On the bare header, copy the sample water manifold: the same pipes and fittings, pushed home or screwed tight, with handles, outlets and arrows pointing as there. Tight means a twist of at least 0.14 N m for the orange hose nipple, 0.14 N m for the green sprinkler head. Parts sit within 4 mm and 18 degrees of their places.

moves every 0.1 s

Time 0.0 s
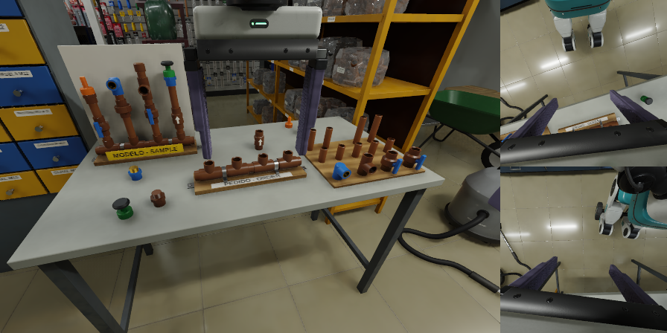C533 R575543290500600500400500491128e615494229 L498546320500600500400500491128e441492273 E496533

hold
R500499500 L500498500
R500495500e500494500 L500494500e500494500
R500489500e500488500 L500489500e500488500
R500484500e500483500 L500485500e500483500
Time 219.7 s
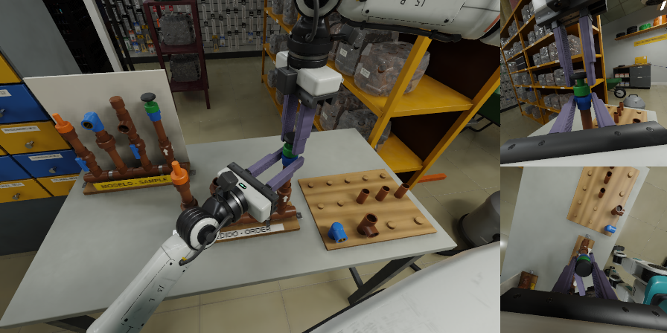C545 R519581341500600500538500408039e589519315 L521590344571500571571500429038e432608236 E476545

hold
R500501501501499500515
hold
hold
hold
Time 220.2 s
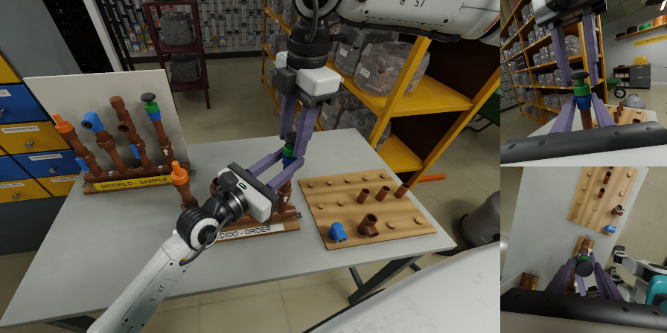C545 R519581341500600500538500408054e589519315 L522590344571500571571500429038e432608236 E476545

R500500500
hold
R500500500500498501500e501497498
R500500500500485500500
R500500500500471500500
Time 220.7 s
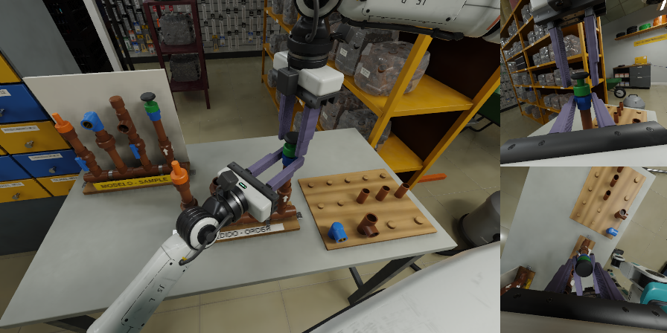C545 R519581341500600501553501415054e589518315 L521590344571500571571500429038e432608236 E476545

R500500500500459500500
R501500500500451500500
R500500500500448500500
R500500500500447499500e500502501
R500500500500447500500
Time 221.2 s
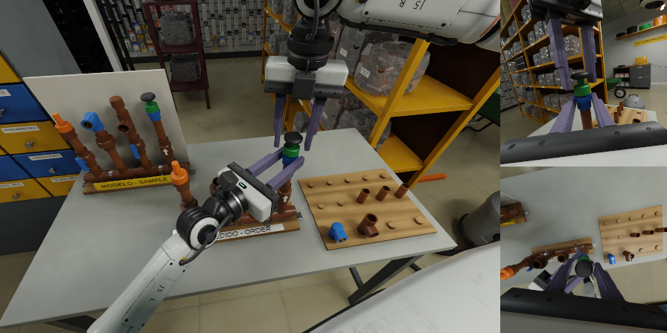C545 R519581341500600500600500495054e589521316 L522590344571500571571500429038e432608236 E476545

R500500500500447500500
R500500500500447500500
R500500500500447500500e499502501
R500500500501448500500
R500500500501448500500
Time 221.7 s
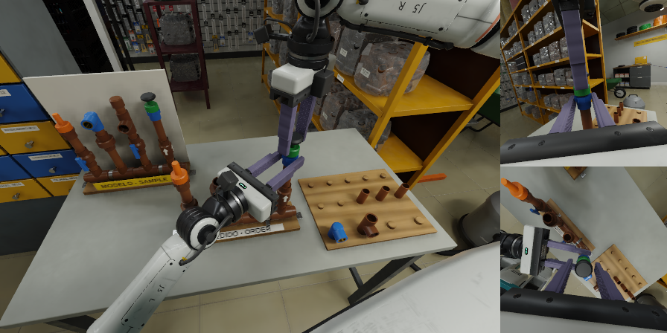C545 R519581341500600501557500582054e589523316 L521590344571500571571500429038e432608236 E476545

R500500500500447500500
R500500500500447500500e499502501
R500500500500447500500
R500500500500447499500
R500500500500448499500
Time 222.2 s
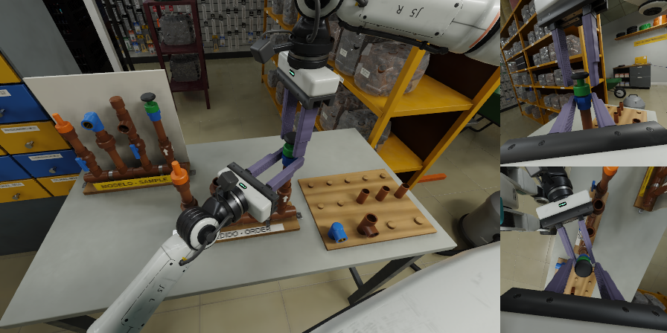C545 R519581341500600500459500591054e589526317 L521590344570500571571500430038e432608236 E476545

R499500500500448500500e500500500
R500500500500447500500
R500500500500447500500
R500501500500447500500
R500500500500447499500
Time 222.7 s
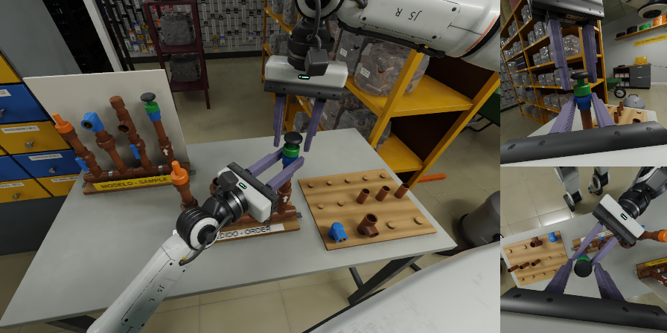C545 R519581341500600500401500513054e589527317 L521590344571500571571500429038e432608236 E476545

R500500500500447499500e499501501
R500500500500449500500
R500500500500456500500
R500500500500465500500
R500500500500480500500
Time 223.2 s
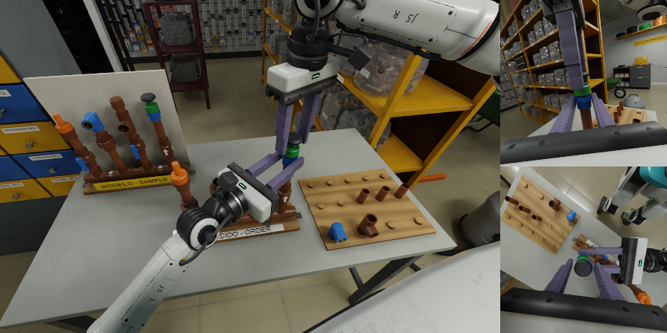C545 R518581341499600500423500437054e589529318 L521591344571500571571500429038e432608236 E476545

hold
R500500500501499500500
R500500500501500500494
hold
hold
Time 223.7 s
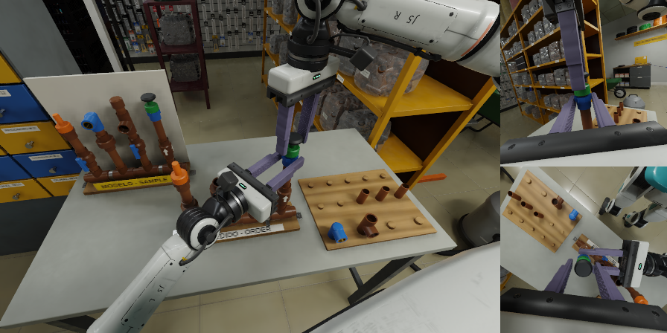C545 R519582341500600501424500435052e589529318 L521591344571500571571500429038e432608236 E476545

hold
R500500500499500500494
hold
R500500500500500500494
hold
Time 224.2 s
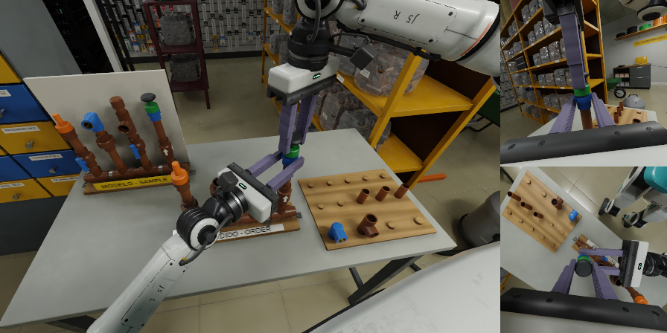C545 R519582341500600500424500435039e589529318 L521591344571500571571500429038e432608236 E476545

R500500500500502500494
R500500500500515500500
R500500500500529500500e500496499
R500500500500541500500
R500500500500549500500
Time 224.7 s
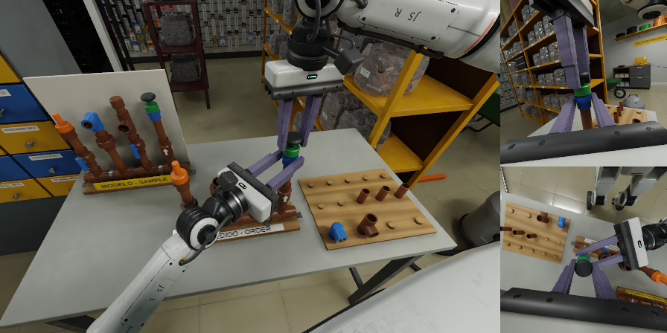C545 R519581341500600500402500480039e589528318 L521590344571500571571500429038e432608237 E476545

R500500500500552500500
R500500500500553500500e500495499
R500500500500553500500
R500500499500553500500
R500500499500553500500
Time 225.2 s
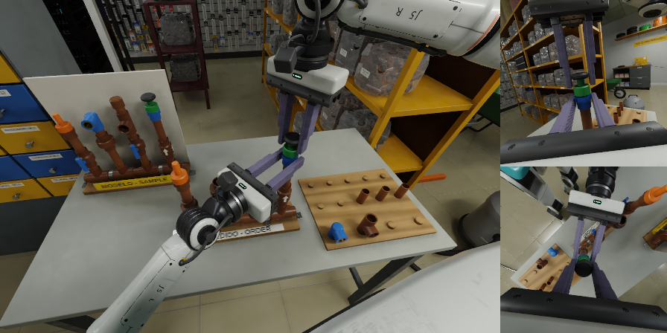C545 R519582341500600501432499573039e589527317 L521590344571500571571500429038e432608236 E476545

R500500500499553501500e500496499
R499500500499553501500
R500500500500553500500
R499500500500552500500e499494499
R499500500499552500500
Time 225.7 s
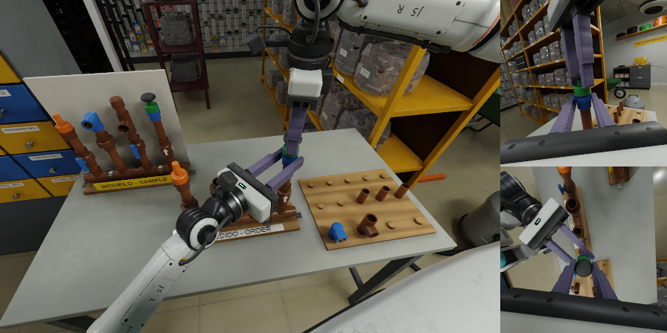C545 R519582341500600501526499596039e589524317 L521590344570500571571499430038e432608236 E476545

R500500500499553501500
R500500500500553501500
R500500500500553500500e500494498
R499500500500553500500
R499500500500553500500
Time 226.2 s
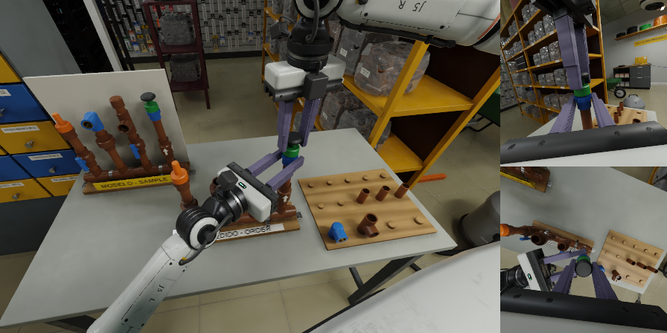C545 R519581341500600501593500537039e589522316 L521590344570500571571500430038e432608236 E476545

R500500500500553501500
R500500500500553501500
R500500500500553501500e500494498
R499500501500553500500
R499500501500551500500
